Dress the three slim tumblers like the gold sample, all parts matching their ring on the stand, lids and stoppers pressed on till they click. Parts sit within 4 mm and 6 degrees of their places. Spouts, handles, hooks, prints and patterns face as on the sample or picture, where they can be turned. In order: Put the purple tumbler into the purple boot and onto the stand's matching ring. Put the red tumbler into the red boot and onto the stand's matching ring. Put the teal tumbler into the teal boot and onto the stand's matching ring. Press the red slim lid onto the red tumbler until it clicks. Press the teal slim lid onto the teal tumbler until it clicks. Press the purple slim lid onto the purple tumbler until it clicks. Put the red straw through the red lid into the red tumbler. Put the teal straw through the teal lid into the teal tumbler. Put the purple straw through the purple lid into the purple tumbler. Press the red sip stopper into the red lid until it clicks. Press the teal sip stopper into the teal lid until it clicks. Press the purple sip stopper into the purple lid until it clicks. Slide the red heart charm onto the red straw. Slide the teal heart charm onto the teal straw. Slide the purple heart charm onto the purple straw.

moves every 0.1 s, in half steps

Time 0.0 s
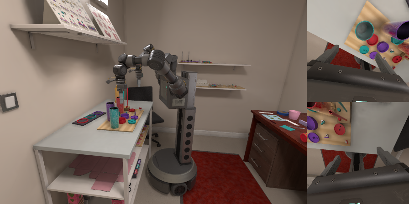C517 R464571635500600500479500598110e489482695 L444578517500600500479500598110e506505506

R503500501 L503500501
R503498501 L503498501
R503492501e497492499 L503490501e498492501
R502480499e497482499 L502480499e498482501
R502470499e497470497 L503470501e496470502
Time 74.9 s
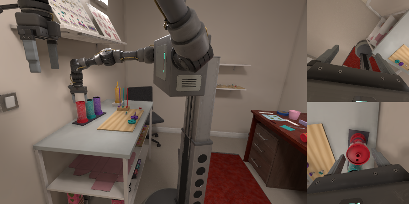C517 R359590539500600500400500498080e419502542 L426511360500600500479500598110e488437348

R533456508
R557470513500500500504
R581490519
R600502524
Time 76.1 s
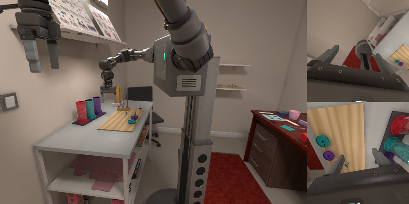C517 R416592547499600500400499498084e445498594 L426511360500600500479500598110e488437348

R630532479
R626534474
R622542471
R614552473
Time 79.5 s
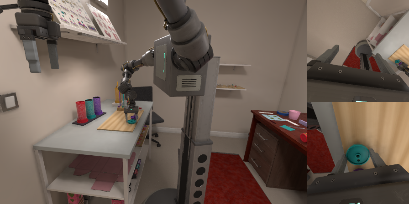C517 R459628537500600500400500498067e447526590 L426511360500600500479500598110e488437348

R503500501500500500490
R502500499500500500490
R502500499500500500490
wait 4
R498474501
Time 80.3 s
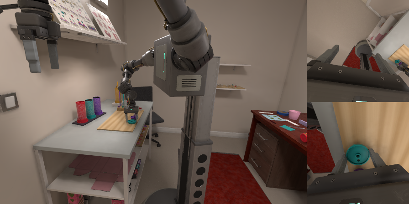C517 R459628537500600500400500498067e447526590 L426511360500600500479500598110e488437348

R493446503
R476420505500502500500e486438508
R461414510500504500500
R436422513500504500500
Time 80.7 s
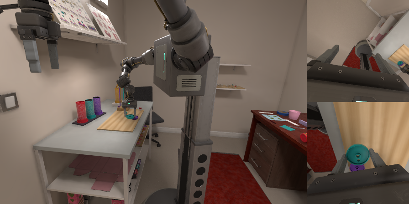C517 R454615538500600500400500499067e445516592 L426511360500600500479500598110e488437348

R419440518500506500500
R400452524500506500500
R390456528500506500500
R380456528501508502500
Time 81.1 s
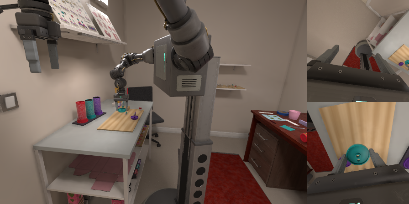C517 R436604542501600499400501503067e447506595 L426511360500600500479500598110e488437348

R377458527501508502500e484464487
R377458527503508501500
R377458527501508502500
R378456529501508502500
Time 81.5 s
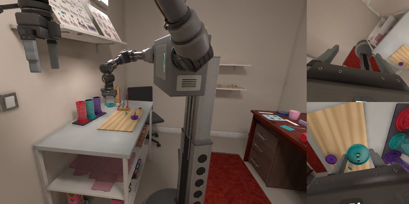C517 R412595547500600500400500508067e443500592 L426511360500600500479500598110e488437348

R378454529500508500500
R376452529500508500500
R380454528501508502500e453476433
R381460527502508504500e449476424
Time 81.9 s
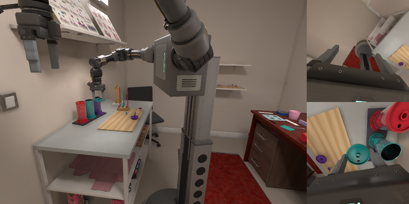C517 R387586553501600499401501514067e436496583 L426511360500600500479500598110e488437348

R391470525503506501500
R411484519503506501500
R433494515
R458506513
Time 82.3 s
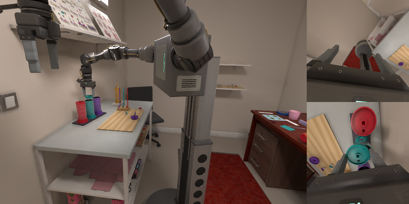C517 R368582557501600500402501518067e426494567 L426511360500600500479500598110e488437348

R478510509501502502500
R493508505
R501502502
hold
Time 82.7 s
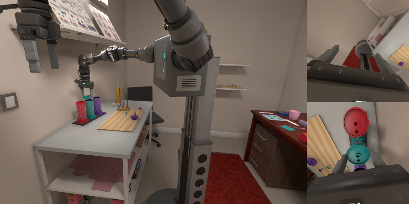C517 R365583558500600500402500519067e424496562 L426511360500600500479500598110e488437348

R502500499
hold
hold
hold
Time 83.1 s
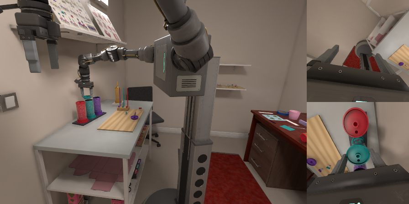C517 R365583558500600500402500518067e424496562 L426511360500600500479500598110e488437348

hold
hold
hold
R504500500
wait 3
R504498500
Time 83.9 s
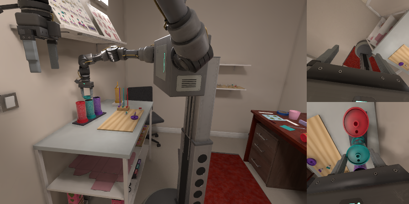C517 R365584558500600500402500518067e424496562 L426511360500600500479500598110e488437348

hold
hold
hold
R504504509
R507508517
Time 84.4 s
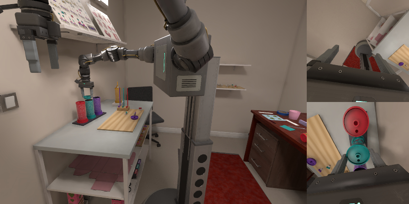C517 R365584559500600500402500518067e425496563 L426511360500600500479500598110e488437348

R508516520
R506518515
R506516508
R503512503
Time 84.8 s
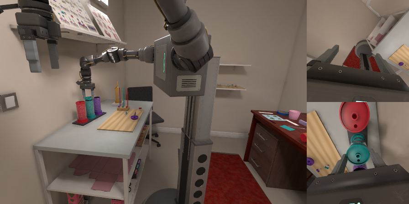C517 R366587561500600500402500518067e425498564 L426511360500600500479500598110e488437348

R504510500
R502510499
R502506499
R502504499
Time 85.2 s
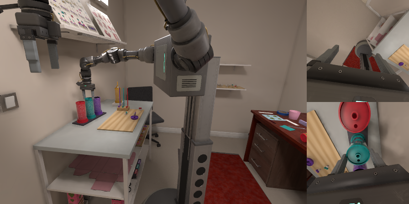C517 R366588561500600500402500518067e425499564 L426511360500600500479500598110e488437348

hold
hold
R502502504
R502500504
hold
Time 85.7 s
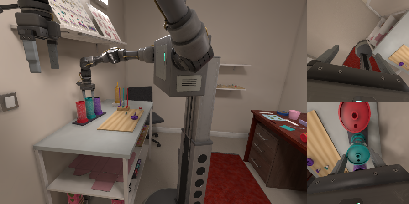C517 R366588561500600500402500518067e425499564 L426511360500600500479500598110e488437348

R499500503
R500502500
R500502496
R502502495
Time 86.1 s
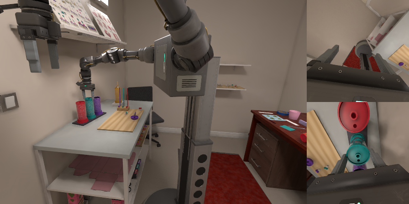C517 R366589561500600500402500518067e425500563 L426511360500600500479500598110e488437348

R504502494
R506500498
R508498499
R508498503
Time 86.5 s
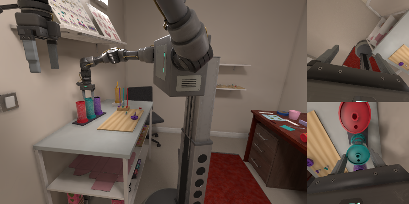C517 R366589561500600500402500519067e425500564 L426511360500600500479500598110e488437348

R506500504
R502502504
R500504500
hold
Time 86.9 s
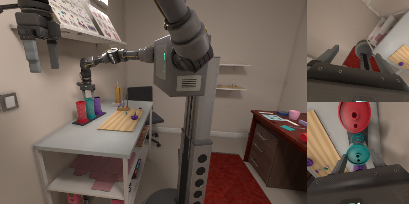C517 R366589561500600500402500518067e425500564 L426511360500600500479500598110e488437348

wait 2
R503500501
R503504501
R502506499
R502506499
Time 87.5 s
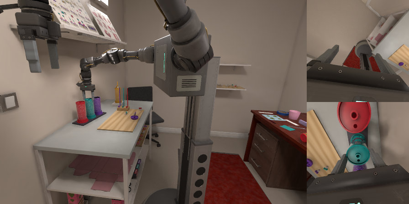C517 R366590561500600500402500518067e425501563 L426511360500600500479500598110e488437348

hold
R504504500
hold
hold
